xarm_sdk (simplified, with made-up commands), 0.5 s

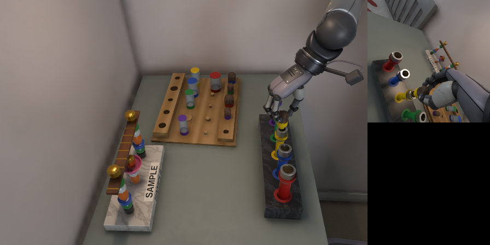R 403 -72 188, -4 -4 -100, 91 41 -5, 15, tips 13 26 104, 20 54 105, 4 54 105, -8 36 47. Base. Camera 475 486 687, 21 -70 -68, -98 -19 -10
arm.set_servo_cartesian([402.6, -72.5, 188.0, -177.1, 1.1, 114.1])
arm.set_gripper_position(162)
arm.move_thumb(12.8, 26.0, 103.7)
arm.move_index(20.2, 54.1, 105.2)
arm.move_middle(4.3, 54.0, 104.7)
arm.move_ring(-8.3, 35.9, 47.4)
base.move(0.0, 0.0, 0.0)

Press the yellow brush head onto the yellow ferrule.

arm.set_servo_cartesian([402.0, -73.8, 175.4, -176.9, 1.1, 114.0])
arm.set_gripper_position(8)
arm.move_thumb(15.9, 52.3, 91.8)
arm.move_index(18.0, 40.0, 100.8)
arm.move_middle(4.5, 39.0, 98.5)
arm.move_ring(-8.3, 35.9, 46.4)
base.move(0.3, 0.0, 0.0)
